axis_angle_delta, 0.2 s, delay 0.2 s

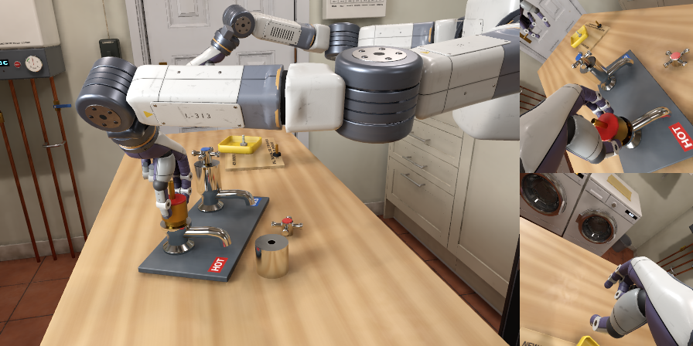R 760 -76 182, 2 3 -100, 98 21 3, 30, tips 15 15 124, 15 78 125, 6 44 74, -10 40 66, -21 39 60. L 633 391 95, 0 0 -100, -5 100 0, 38, tips 15 -19 124, 24 -72 125, 7 -72 126, -10 -43 56, -22 -42 51. Base. Camera 340 941 368, 24 -91 -35, -97 -24 -4

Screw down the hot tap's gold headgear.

right position: 0.0 0.1 0.0; rotation: -0.93 -0.35 0.10 0.1; thumb: 0.0 0.0 0.0; index: 0.1 0.0 0.0; middle: 0.0 0.0 0.0; ring: 0.0 0.0 0.0; little: 0.0 0.0 -0.1
left position: 0.0 0.1 0.0; rotation: 0.00 0.00 1.00 46.3; gripper: 4.7; thumb: 0.0 0.4 0.0; index: 0.0 -0.5 0.0; middle: 0.0 -0.5 0.0; ring: 0.0 0.2 0.6; little: 0.1 0.1 0.4
base: 0.0 0.0 0.0
